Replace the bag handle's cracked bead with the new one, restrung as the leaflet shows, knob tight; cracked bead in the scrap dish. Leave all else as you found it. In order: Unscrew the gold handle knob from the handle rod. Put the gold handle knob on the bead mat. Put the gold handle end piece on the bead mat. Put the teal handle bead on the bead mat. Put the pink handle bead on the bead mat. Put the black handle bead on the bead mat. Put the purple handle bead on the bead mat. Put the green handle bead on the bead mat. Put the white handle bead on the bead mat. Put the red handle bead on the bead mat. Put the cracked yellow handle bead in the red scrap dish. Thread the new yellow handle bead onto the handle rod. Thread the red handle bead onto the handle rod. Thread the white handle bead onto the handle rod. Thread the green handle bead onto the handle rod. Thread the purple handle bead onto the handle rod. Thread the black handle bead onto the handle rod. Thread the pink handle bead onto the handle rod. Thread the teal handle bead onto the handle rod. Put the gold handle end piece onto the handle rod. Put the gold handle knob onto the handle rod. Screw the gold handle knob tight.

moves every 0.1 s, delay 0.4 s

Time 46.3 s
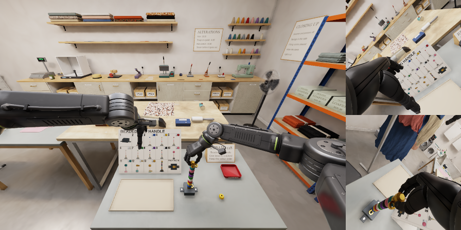C531 R522622341501600500403501476018t513523604i520555605m505554605r492536547l482535543e594562295 L467579338500600500502500400081t513510603i518411604m503410605r489410602l476412586e400524281

hold
hold
hold
hold
R499499499t499509498i500496499m500496499
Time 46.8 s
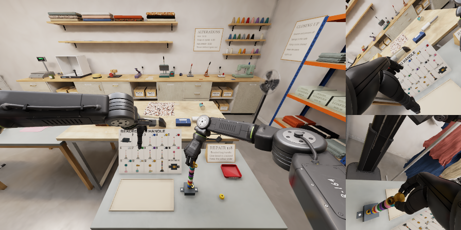C531 R522622341499600500432499427018t513523604i520555605m505554605r492536547l482535543e580560303 L467579338500600500502500400081t513510603i518411604m503410605r489410602l476412586e400524281

R500500499500503499500t500501500i500499500m500499500e498496501 Le501501500
R500501499500522499500t500499500i500501500m500501500e513493494
R501500499500543500500t500499500i500502500m500502500
R501500498500560500500t500499500i500502500m500502500e542486478
R502500498500567501500t500498500i500503500m500503500
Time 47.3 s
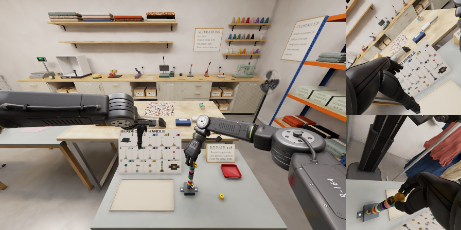C531 R522622341500600500432500427020t513523605i520556605m505554606r492536547l482535543e579559303 L467579338500600500502500400081t513510603i518411604m503410605r489410602l476412586e400524281

R501499498500568501500t500496500i500504500m500506500r500500501l500499502e533471476
R500498498501565501500r500498503l500499503e522467480
R499498498501555502500r500499505l500498505
R498497498501543503500r500499503l500499503
R497498498501533502500r500500502l500500502
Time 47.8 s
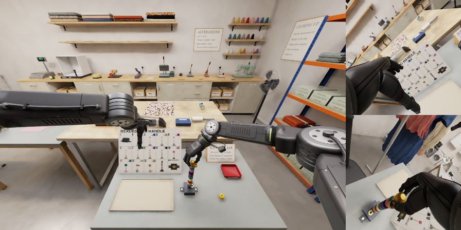C531 R522622341502600500402502482025t513520605i520559605m505558606r492536547l482535543e590554298 L467579338500600500502500400081t513510603i518411604m503410605r489410602l476412586e400524281

R499498498500528501500r500500502l500500501e471454502
R500499497500525500500l500500501e475465502
R500499496499527500500r500500503l501499502e497495500
R498500495499540500500e522534499
R500499499500555501500e526555502
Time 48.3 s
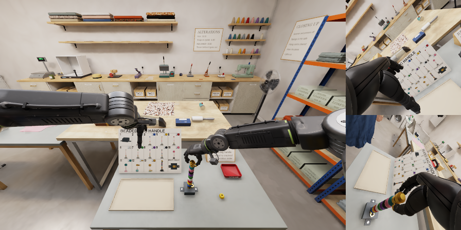C531 R522621341501600500412500548032t513517605i520561605m505562606r492534552l481534547e593539293 L467578338500600500502500400081t513510603i518411604m503410605r489410602l476412586e400524281

R502497503503566501500l500500501
R503495505504571501500e485528517
R500496503503572500500e464508524
R498498500502572500500e444488527
R498499499501571499500e428472525
